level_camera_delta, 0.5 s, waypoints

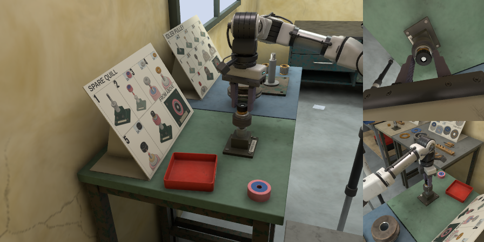R 152 400 824, 0 100 1, -81 -1 59, 39. Camera 545, -3 47 88, 100 6 0

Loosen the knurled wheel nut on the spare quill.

R500500501499624500500
